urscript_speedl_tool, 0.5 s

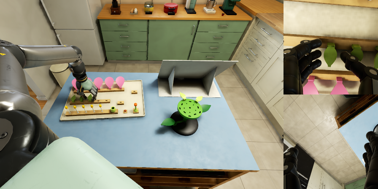R 540 235 54, 0 100 0, -83 0 55, 126, tips 0 -75 145, 23 74 147, 0 74 147, -23 74 147. L -334 669 585, 0 100 -1, -100 0 -6, 36, tips 0 28 145, 23 -26 146, 0 -26 146, -23 -25 146. Base. Head 34 48. Camera 717, 0 74 67, 100 0 0

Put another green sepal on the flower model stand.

speedl(in_tool([0.000, 0.000, 0.000, 0.00, 0.00, 0.00]), a=5) # right
rq_move(0) # right
set_thumb([0.000, 0.000, 0.000]) # right
set_index([0.000, 0.000, 0.000]) # right
set_middle([0.000, 0.000, 0.000]) # right
set_ring([0.000, 0.000, 0.000]) # right
speedl(in_tool([0.000, 0.000, 0.000, 0.00, 0.00, 0.00]), a=5) # left
rq_move(207) # left
set_thumb([0.000, -0.012, 0.000]) # left
set_index([0.000, 0.013, 0.000]) # left
set_middle([0.000, 0.014, 0.000]) # left
set_ring([0.000, 0.012, 0.000]) # left
set_base([0.000, 0.000, 0.000])
set_head([0.00, 0.00])
